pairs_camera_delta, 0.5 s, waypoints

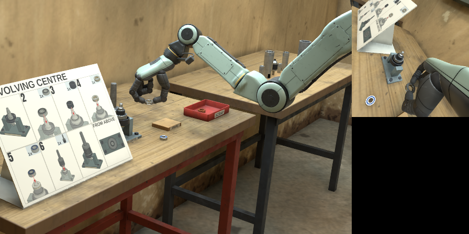R -91 -45 1942, -8 95 32, -99 -3 -16, 13, tips 22 34 129, 23 77 131, 8 54 78, -13 51 69. Camera 1500, 7 -95 -32

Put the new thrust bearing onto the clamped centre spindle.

position x=-66 y=-15 z=-88 rotation rx=+0.2 ry=-7.5 rz=-3.1 grip=-13 thumb thumb_x=+0 thumb_y=+2 thumb_z=-1 index index_x=+0 index_y=-4 index_z=-1 middle middle_x=+0 middle_y=+0 middle_z=+0 ring ring_x=+0 ring_y=+0 ring_z=+0
